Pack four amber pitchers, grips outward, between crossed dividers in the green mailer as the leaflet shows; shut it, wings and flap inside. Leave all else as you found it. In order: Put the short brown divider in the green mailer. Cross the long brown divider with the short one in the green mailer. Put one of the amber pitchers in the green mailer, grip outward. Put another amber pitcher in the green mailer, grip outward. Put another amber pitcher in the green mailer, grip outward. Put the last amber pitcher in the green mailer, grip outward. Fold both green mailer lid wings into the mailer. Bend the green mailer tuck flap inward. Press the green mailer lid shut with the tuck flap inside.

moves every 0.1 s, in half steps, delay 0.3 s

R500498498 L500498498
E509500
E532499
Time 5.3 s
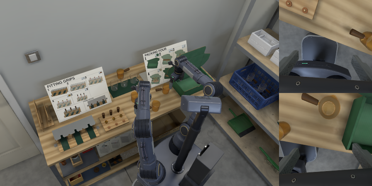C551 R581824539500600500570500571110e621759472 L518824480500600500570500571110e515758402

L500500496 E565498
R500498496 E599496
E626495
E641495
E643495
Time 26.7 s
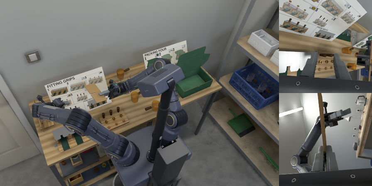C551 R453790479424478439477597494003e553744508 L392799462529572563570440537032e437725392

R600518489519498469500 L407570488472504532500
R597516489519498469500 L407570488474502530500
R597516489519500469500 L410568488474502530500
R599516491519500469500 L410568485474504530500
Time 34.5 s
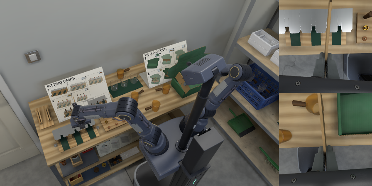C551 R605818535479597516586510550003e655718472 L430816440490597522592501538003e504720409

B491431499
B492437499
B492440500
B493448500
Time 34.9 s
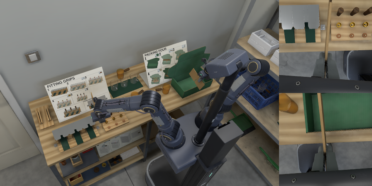C551 R630818545479597516586510550003e677718481 L455817450490597522593500538003e526720418

B494454500
B495461499
B496469499
B497477499
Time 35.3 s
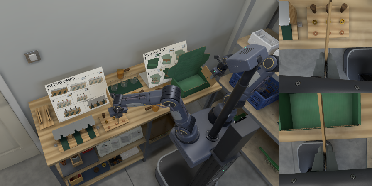C551 R656818555479596516586510550003e705718491 L481816460490597523593501538003e553720429

B498486500
hold
hold
hold
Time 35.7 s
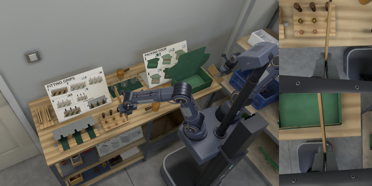C551 R667818559479596516586510550003e714718494 L492816465490597523593501538003e562720432

hold
hold
R503502508505502497500 L522490505500506500500
R503506518511502493500 L542482512497512500500
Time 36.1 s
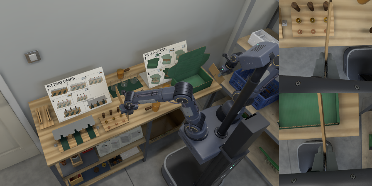C551 R668818559480597516586510550003e715718495 L492817465490597523593500538003e563720432

R505508522512504492500 L568472522497520500500
R504506520512502492500 L587466530497526500500
R504502511510502495500 L597466538496530499500
R502500504 L597468541496530499500
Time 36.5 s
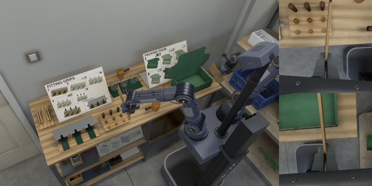C551 R668819562483596521587505549003e714718497 L498814467491597522595501532003e569719430

L599472545496532499500
L597478549498532499500
L594484557498532499500
L593490561500532497500
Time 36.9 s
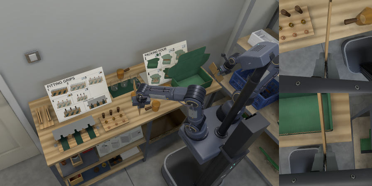C551 R668820564486596526588500548003e714718498 L517808475496598521599502512003e580717422

L589496565500534497500
L583504569500532497500
L580512576501532496500
L573520581503532497500
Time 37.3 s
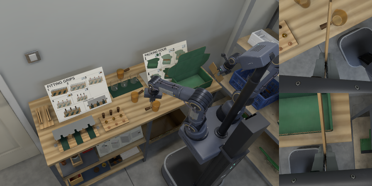C551 R668820564486596526588500548003e714718497 L535805485500598520600502491003e582717419

L566526583503530497500
L563530583503530497500
L563530583505530497500
L563530583505528497500
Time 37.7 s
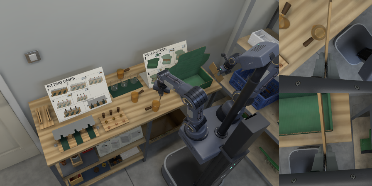C551 R668820564486596526588500548003e714718497 L553808503507598519594500465003e573718427

L563528583504526498500
L565528584503528500500
L566526583504528498500
L566526583504526498500
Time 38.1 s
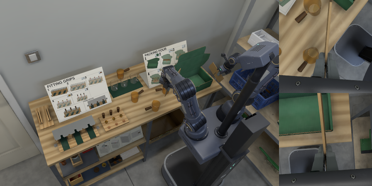C551 R668820564486596526588500548003e714718497 L565814518512597519586499449003e565719439

L567526581504526498500
L567526581503526500500
L566526580503526500500
L567524581504526498500
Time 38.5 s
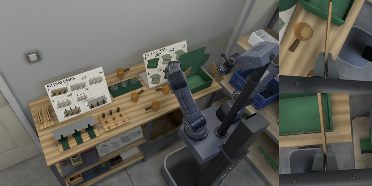C551 R668820564486596526588500548003e714718497 L580821538517597517573499431003e558726463

L566522577503524497500
L562520572503522500500
L550516559503518500500
L536512541503512500500
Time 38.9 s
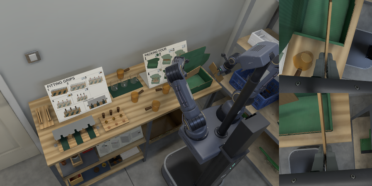C551 R668820564486596526588500548003e714718497 L594826555521597515558499419003e560734483

L517506520501506498500
hold
hold
hold
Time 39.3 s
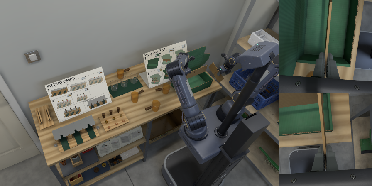C551 R668820564486596526588500548003e714718497 L604830567523597513549500413003e563740493

L500498497
hold
hold
L498498496
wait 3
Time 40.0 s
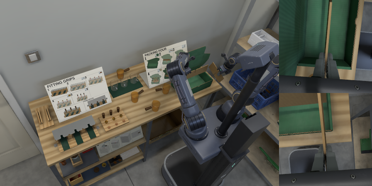C551 R668820564486596526588500548003e714718497 L604830567523596513548500412003e563740493

L498518496
R497498497498500499500 L498540493
R477500502494500498500 L500556494
R455500506491500495500 L500562497e492528522
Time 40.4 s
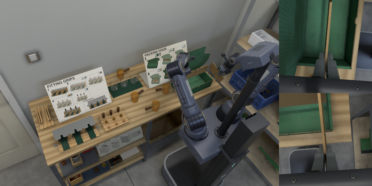C551 R668820564486596526588500548003e714718497 L604830566523596513548500412003e563740493

R427500514488498492500 L500564497e492530525
R406498517484498491500 L500564497e495530525
R397504519481500489500 L500560497
R398514518481500489500 L500554497
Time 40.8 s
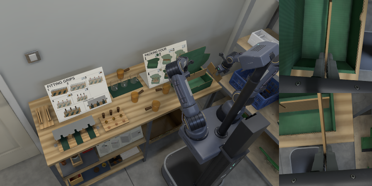C551 R662820565488597521588500548003e710718507 L603842566523596512548500412003e562746498

R408532516484498491500 L500540497
R416550512485498493500 L500530497
R438552510488500495500 L500514497
R458540506493500496500
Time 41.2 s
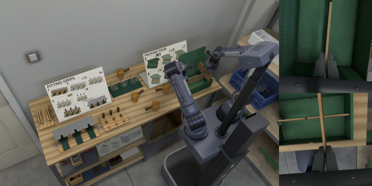C551 R644821569495599509588500548003e699721523 L603853566523596513548500412003e562750502

R480520502
hold
hold
hold
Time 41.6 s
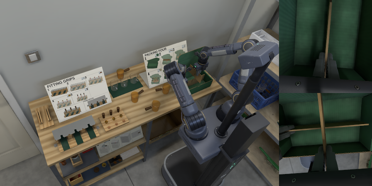C551 R629832572500600500587500549003e684728538 L603857566523596513548500412003e562752503

R501510498
R503522497
R503528497
R501526498
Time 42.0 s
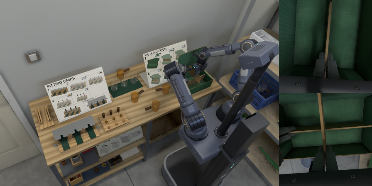C551 R629832572500600500587500549003e684728538 L603857566523596513548500412003e562752503

R501526498
R500526497
R500528497
R500532497
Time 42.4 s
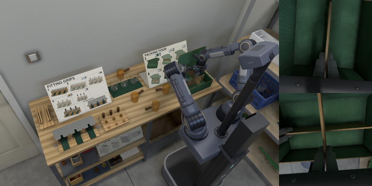C551 R629837572500600500587500549003e682730540 L603857566523596513548500412003e562752503

R501532498
R501530498
R501528498
R500528497
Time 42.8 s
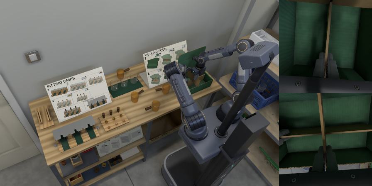C551 R629844572500600500587500549003e679733544 L603857566523596513548500412003e562752503

R501532498
R501536498
R501530498
R501522498
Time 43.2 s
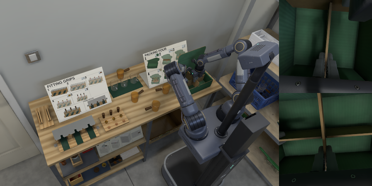C551 R629851572500600500587500549003e676736546 L603857566523596513548500412003e562752503

hold
R501502498
hold
hold
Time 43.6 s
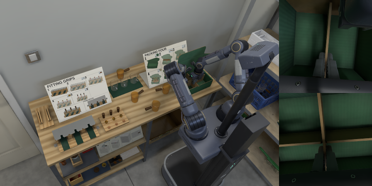C551 R629857572500600500587500549003e674738548 L603857566524596513548500412003e562752503

R501498498500502500519 L500498497502500501519
hold
hold
L498500499
hold
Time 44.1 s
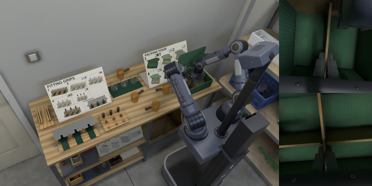C551 R629857572500600500587500549003e674738548 L604857566523596513548501412003e562752503

hold
hold
hold
R500488497 L498486496
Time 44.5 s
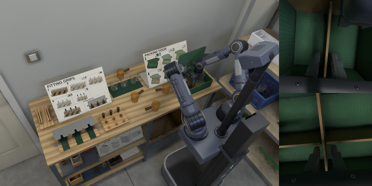C551 R629857572500600500588500548022e674738548 L603857566523596513548501412022e562752503

R500470497 L494468495
R500448497 L488446490
R500430497 L482428487
R491424492503494500528 L475424471499498502528
R474430481504484498500 L463434445499496502500
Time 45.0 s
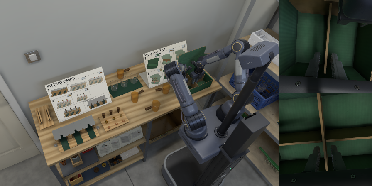C551 R629851572500600500588500548022e676735546 L602852565523596513548501412022e561748500

R456446468507474498500 L453448420499494504500
R444466460508468499500 L449466406498494506500
R441480455510466498500 L440478404499492507500
R440486454510464498500 L429484410499490507500
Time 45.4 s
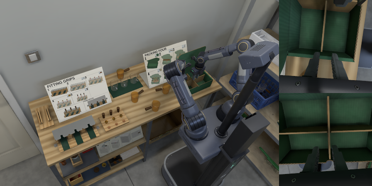C551 R624837569500600503582498557041e679729539 L595838555521597514551501414039e557738486

R439488451508464497500e464502493 L415484424498490509500
R441486449510464495500e464504493 L402484440498490509500
R444486449510464495500e461502487 L393484459498490509500
R445484448510464495500e459500483 L389484473499490507500
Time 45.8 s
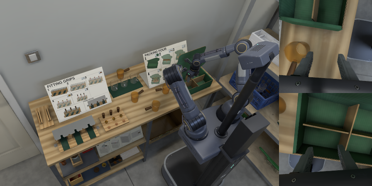C551 R613834561500600509567493574050e674728537 L582834539516598514555503417050e555731472

R445484448510464495500 L388482480499490507500
R442486448511464493500 L385484481498490509500
R441488455509464492500 L388484480499490510500
R435494463509464492500 L385482478501490508500
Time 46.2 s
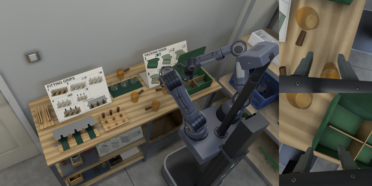C551 R599831549501599517543484589050e664729533 L556831531509599515562506421050e552728458

R431500476509466492500 L389482476501490508500
R424506485509466492500 L390484475501490508500
R419510494508466491500 L406486478501492508500
R416516502509466489500 L431488483500494506500
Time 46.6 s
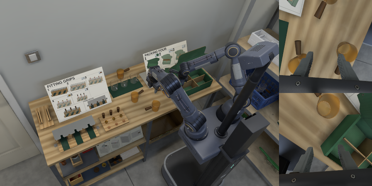C551 R588830542502597523521477595050e655731531 L535828527503599515566509425050e551728454

R413518510509466489500 L458490488500496506500
R415520514509466489500 L484496494
R423520516509470492500
R440518515507478495500
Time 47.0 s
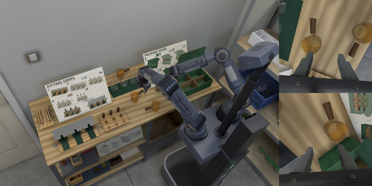C551 R568833542503595530492470595050e636742528 L516825523498599515569513429050e548729451

R465510510505488497500
R488502505501494498500
R499498502
hold
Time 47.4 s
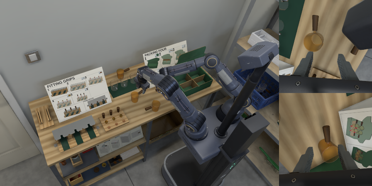C551 R554837545503594535474467591050e625752526 L516825522497599515569513429050e548729451

hold
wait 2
R506498500 L504498501
hold
hold
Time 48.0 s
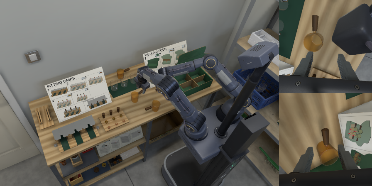C551 R554837545502594535473467591050e625752526 L516825522497599515569513429050e548729451

R503498500
hold
R503502500
R502520507
R503540515
R502560523502502501500
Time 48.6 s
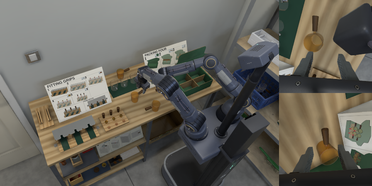C551 R554837545502594535473467591050e625752526 L516825523497599515569513429050e548729451

R502570528e482544518
R502568525e484544518
R503560524500500500500e486542517
R504544517
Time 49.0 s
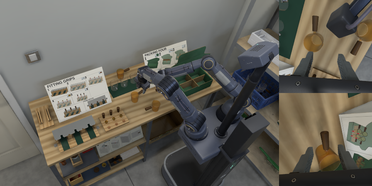C551 R554848549502593535474466591050e623758529 L516825523497599515569513429050e548729451

R505534512 L504498498
R503518505
hold
hold
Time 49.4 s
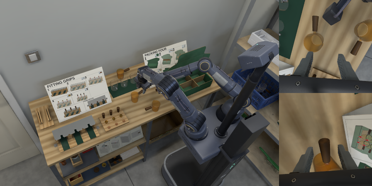C551 R554859554503594535474467591050e621765531 L516825523497599515569513429050e548729451

R503498500500500500460
R503498500500500500460
R503498500500500500460
hold
R501498498500500500460
R501498498500500500466
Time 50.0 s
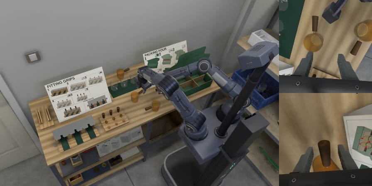C551 R554860554503594535474466591050e620765531 L516825523497599515569513429050e548729451

hold
hold
hold
hold
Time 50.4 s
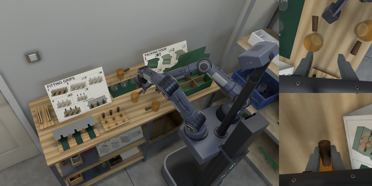C551 R554860554503593535474467591019e620765531 L516825523497599515569513429050e548729451

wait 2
R501478498 L484496494500496503500
R497456497 L461496490500494503500
R488432492 L435496484502490507500
R483418486 L416494481502488510500
R505414473 L405492479502486513500
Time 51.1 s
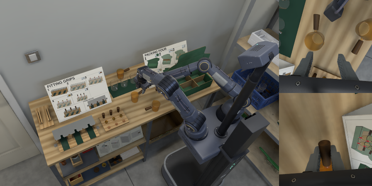C551 R554856554503594535474467591019e621763531 L512825522495599515571514431050e547730451

R534416463498498499500 L400492478502486513500
R562428455498496499500 L402494476502486513500
R579438454498494496500 L402494476504486511500
R592450466498492496500e573432510 L403494478504486511500
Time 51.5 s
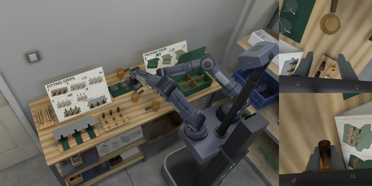C551 R553841550503594535474467591019e623757528 L495824519488598516575520437050e545732451

R601456484497492497500 L408492479504488511500
R605466513498490499500 L429494484502490510500
R602476535498486499500 L452494488503492508500
R596484553497484500500 L475496495
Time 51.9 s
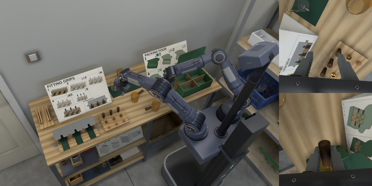C551 R571828542502594534468468589019e641738529 L472823513478596517580528446050e538738453

R593486561499486502500
R590484564502488501500 L501498498
R593482564502488501500
R591480560500488500500
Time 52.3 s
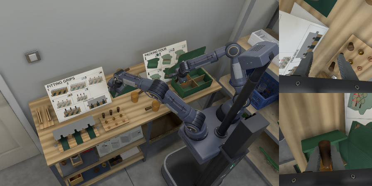C551 R591824551497594533460469586019e661730533 L465823512474595517580531449050e536740454

R588480557500490500500
R569482543503492500500
R549488529
R525492514501498498500
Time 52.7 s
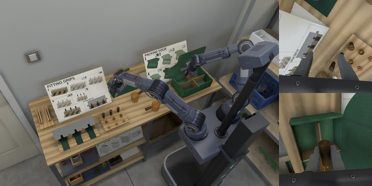C551 R607821563494594533453468582019e676726533 L465823512474595517580531449050e536740453

hold
R503498500 L503498500
hold
B500500499
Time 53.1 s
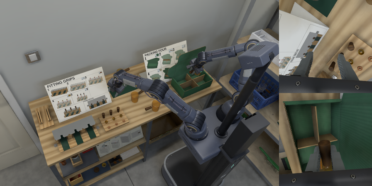C551 R616819568493594534451468581019e685724532 L465823512474595517580531449050e536740453

B501500491
B502501477
B503502460
B504503447
R503498500 B505504435
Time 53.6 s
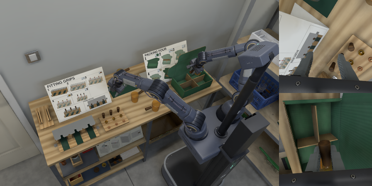C551 R618819569494594534452468582019e687724531 L466823515474595518579531448050e536740457

B505504431
B506504428
B506503431
B505503440
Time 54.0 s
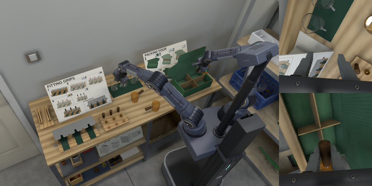C551 R635819573499594534466468588019e698724524 L476823545478595521570531436050e536740478

B503502452
B502502468
B501501484
hold
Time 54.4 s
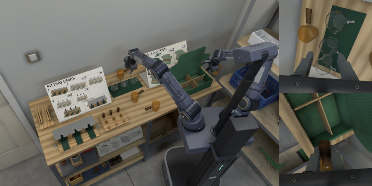C551 R655819576506594534483468593019e708724515 L495823577482595525557531424050e541740498

hold
hold
hold
R482504498500498500500 L495512515500498500500
